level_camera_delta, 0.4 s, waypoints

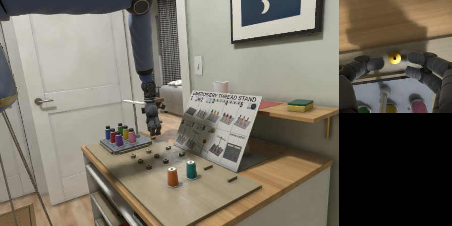R -121 381 1244, -1 100 0, 34 0 -94, 38, tips 0 -32 159, 15 29 160, -15 29 160. Camera 422, -2 21 98, 100 8 0

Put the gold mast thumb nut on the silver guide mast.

R498525499500500500499t500500500i500500500m500500500
